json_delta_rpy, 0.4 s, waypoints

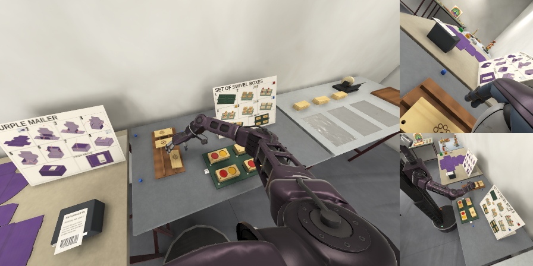R 520 -45 76, 0 27 -96, 3 96 27, 81, tips 13 -8 104, 20 87 105, 5 87 105, -8 34 55, -18 33 50. Base. Camera 125 -27 646, 62 -22 -76, -33 -94 0

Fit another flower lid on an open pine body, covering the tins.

{"arm": {"position": {"x": 0.5, "y": 1.3, "z": -3.3}, "rotation": {"roll": -0.1, "pitch": -0.4, "yaw": 0.0}, "thumb": {"thumb_x": 0.0, "thumb_y": -0.2, "thumb_z": 0.5}, "index": {"index_x": -0.1, "index_y": 0.0, "index_z": 0.3}, "middle": {"middle_x": 0.0, "middle_y": 0.2, "middle_z": 0.0}, "ring": {"ring_x": 0.0, "ring_y": 0.2, "ring_z": 0.0}, "little": {"little_x": -0.7, "little_y": 0.1, "little_z": -0.7}}}
